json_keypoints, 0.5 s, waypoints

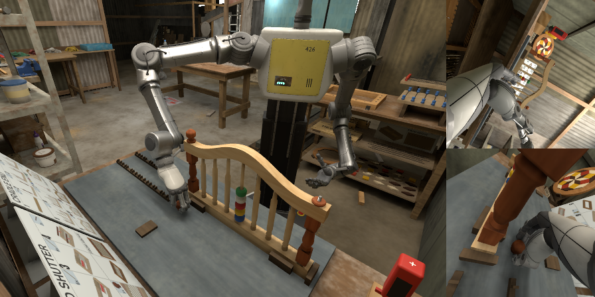R 556 -364 796, 0 0 -100, 70 71 0, 39, tips 14 23 134, 25 79 135, 7 78 135, -11 43 71. L 260 137 835, 32 -56 77, -84 22 50, 104, tips 9 10 133, 25 -112 135, 6 -113 135, -11 -113 131. Base. Camera 1168 -89 1395, -85 -17 -49, -20 98 2
{"right": {"points": [555.5, -363.5, 915.5, 534.9, -384.7, 795.5, 576.3, -342.7, 795.5], "thumb": [14.1, 23.3, 134.1], "index": [25.5, 78.6, 135.2], "middle": [7.1, 78.4, 134.8], "ring": [-10.6, 43.2, 71.1]}, "left": {"points": [222.2, 204.4, 742.4, 208.3, 150.9, 865.6, 311.8, 124.0, 803.5], "thumb": [8.8, 9.9, 133.1], "index": [24.9, -112.5, 134.8], "middle": [6.5, -112.6, 135.3], "ring": [-11.4, -113.3, 131.3]}, "base": [0.0, 0.0, 0.000]}

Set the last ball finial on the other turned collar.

{"right": {"points": [555.6, -363.5, 915.4, 540.9, -378.6, 795.4, 570.4, -348.7, 795.4], "thumb": [15.9, 32.3, 134.1], "index": [25.5, 69.8, 135.3], "middle": [7.1, 69.5, 134.9], "ring": [-10.6, 43.2, 71.2]}, "left": {"points": [222.3, 204.2, 742.4, 208.5, 150.8, 865.6, 312.0, 123.8, 803.5]}}
